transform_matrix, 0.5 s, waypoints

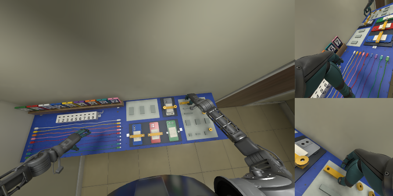R 447 -404 44, -1 1 -100, 100 -3 -1, 31, tips 15 24 124, 24 69 126, 6 70 125, -10 41 66. L 252 414 155, 0 0 -100, -82 57 0, 96, tips 15 12 123, 21 -106 124, 4 -106 125, -13 -107 122. Base. Head -9 69. Camera 215 -8 864, 36 -5 -93, -15 -99 0
right matrix: 0.029 1.000 -0.006 0.447 0.999 -0.029 0.013 -0.404 0.013 -0.006 -1.000 0.044; gripper: 0.031; thumb: 0.015 0.024 0.124; index: 0.024 0.069 0.126; middle: 0.006 0.070 0.125; ring: -0.010 0.041 0.066
left matrix: -0.568 -0.823 -0.004 0.252 -0.823 0.568 -0.003 0.414 0.005 0.001 -1.000 0.155; gripper: 0.096; thumb: 0.015 0.012 0.123; index: 0.021 -0.106 0.124; middle: 0.004 -0.106 0.125; ring: -0.013 -0.107 0.122
base: 0.000 0.000 0.000
head: -0.151 1.199

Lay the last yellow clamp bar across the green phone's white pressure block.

right matrix: 0.038 0.999 0.003 0.446 0.999 -0.038 0.003 -0.403 0.003 0.003 -1.000 0.016
left matrix: -0.568 -0.823 -0.004 0.252 -0.823 0.568 -0.004 0.414 0.005 0.001 -1.000 0.155
head: -0.153 1.199
